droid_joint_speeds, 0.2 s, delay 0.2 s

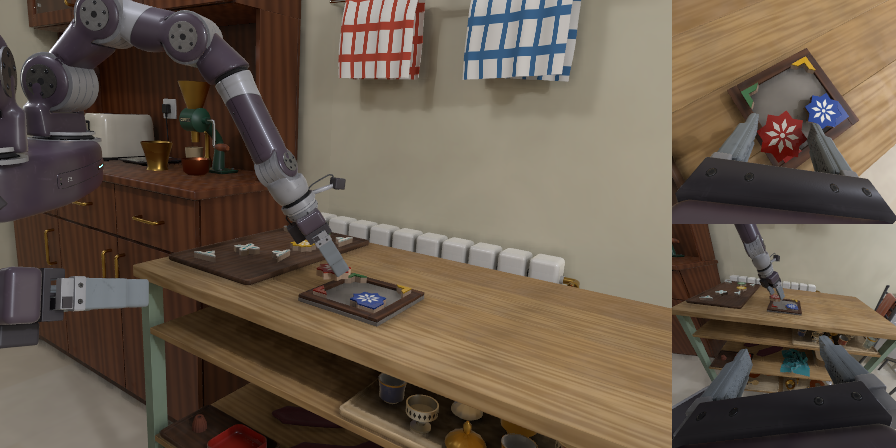R joints 84 71 -7 127 -125 -68 154, 247 -331 910, 70 66 -26, 71 -64 28, 94. L joints -19 43 47 63 70 -11 126, 586 51 825, 55 0 -84, 0 -100 0, 69. Torso joints 728. Base. Camera 385 -893 1120, 20 96 -22, 98 -19 4

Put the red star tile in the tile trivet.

[0.00, 0.00, 0.00, 0.00, 0.00, 0.00, 0.00, 0.00, -0.01, 0.14, -0.19, 0.07, 0.08, 0.00, -0.11, 0.38, 0.000, 0.000, 0.000, 0.00]
